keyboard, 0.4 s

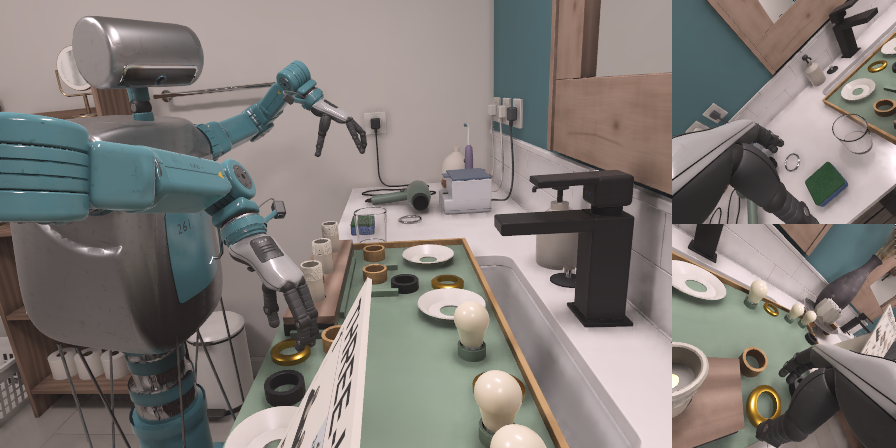R -97 309 560, 0 100 0, 61 0 -79, 67, tips 15 6 125, 24 88 126, 7 88 125. L -3 141 1178, 0 100 0, -99 0 11, 96, tips 15 12 123, 21 -106 124, 4 -106 125. Base. Camera 368, -3 28 96, 100 9 0

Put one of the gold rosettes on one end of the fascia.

R> f26
